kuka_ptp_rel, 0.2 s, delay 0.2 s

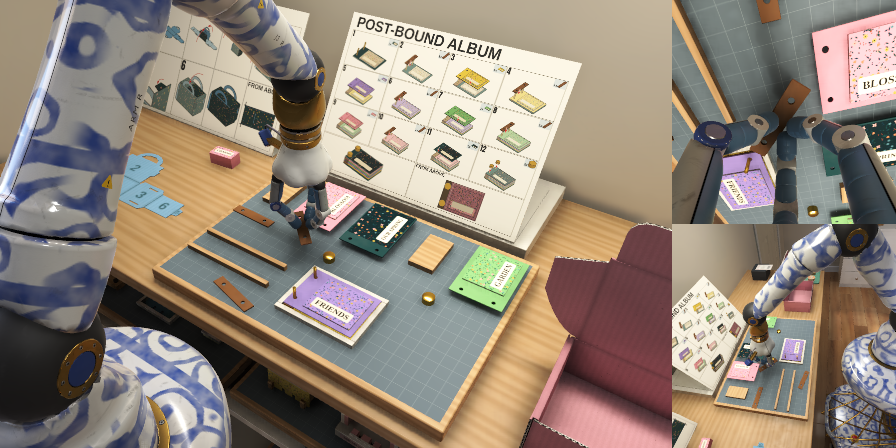R joints -12 35 -3 102 3 42 51, 527 73 82, 1 0 -100, 72 -70 1, 7, tips 0 -14 147, 7 7 145, -8 7 145. Torso joints 530. Base. Camera -47 -367 658, 65 43 -63, 55 -83 0

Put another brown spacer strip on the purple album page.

PTP_REL {A1 -0.09, A2 -2.86, A3 -3.50, A4 6.29, A5 2.71, A6 -3.15, A7 7.97}
GRIP(0.0)
